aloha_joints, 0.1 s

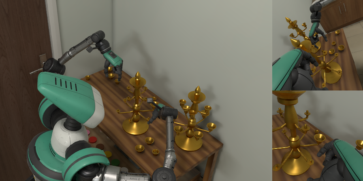R joints 100 35 -72 98 101 -59 26, 511 55 168, -32 38 -87, 72 69 4, 38, tips 15 10 124, 15 83 126, 6 43 74, -10 40 66, -22 38 59. L joints 134 81 -76 109 128 -93 -11, 389 273 313, -6 -6 -100, -58 82 -2, 38, tips 15 -10 125, 15 -82 125, 6 -44 74, -10 -40 66, -21 -39 59. Torso joints 157. Base. Camera -166 -1066 1336, 36 71 -61, 90 -44 4
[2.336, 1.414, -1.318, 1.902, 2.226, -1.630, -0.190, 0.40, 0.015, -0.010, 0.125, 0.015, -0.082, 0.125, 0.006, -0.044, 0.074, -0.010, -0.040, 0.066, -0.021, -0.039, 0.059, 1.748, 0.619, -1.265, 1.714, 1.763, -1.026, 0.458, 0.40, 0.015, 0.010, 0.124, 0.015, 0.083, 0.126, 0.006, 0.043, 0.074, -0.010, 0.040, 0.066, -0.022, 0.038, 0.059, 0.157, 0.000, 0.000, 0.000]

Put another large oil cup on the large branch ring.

[2.328, 1.487, -1.312, 1.911, 2.158, -1.638, -0.103, 0.26, 0.015, -0.023, 0.124, 0.015, -0.070, 0.124, 0.006, -0.044, 0.073, -0.010, -0.040, 0.065, -0.021, -0.039, 0.058, 1.675, 0.758, -1.258, 1.877, 1.762, -1.001, 0.447, 0.40, 0.015, 0.010, 0.124, 0.015, 0.083, 0.126, 0.006, 0.043, 0.074, -0.010, 0.040, 0.066, -0.021, 0.039, 0.059, 0.157, 0.000, 0.000, 0.000]
